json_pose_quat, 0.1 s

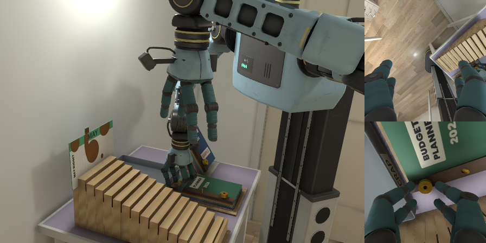R 235 -199 63, 0 0 -100, -44 90 0, 34, tips 18 -25 131, 19 25 131, -19 24 131, -19 -24 131. L 415 218 443, 0 0 -100, 0 -100 0, 112, tips 19 66 131, 19 -66 131, -19 -66 131, -19 66 131. Base. Camera 681 778 663, -39 -86 -33, -92 40 6
{"right": {"position": [0.235, -0.199, 0.063], "rotation": [0.002, -0.225, 0.974, -0.001], "gripper": 0.034, "thumb": [0.018, -0.025, 0.131], "index": [0.019, 0.025, 0.131], "middle": [-0.019, 0.024, 0.131], "ring": [-0.019, -0.024, 0.131]}, "left": {"position": [0.415, 0.218, 0.443], "rotation": [0.001, -1.000, 0.000, 0.001], "gripper": 0.112, "thumb": [0.019, 0.066, 0.131], "index": [0.019, -0.066, 0.131], "middle": [-0.019, -0.066, 0.131], "ring": [-0.019, 0.066, 0.131]}, "base": [0.000, 0.000, 0.000]}

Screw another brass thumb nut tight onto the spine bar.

{"right": {"position": [0.228, -0.190, 0.063], "rotation": [0.002, -0.515, 0.857, 0.000]}}
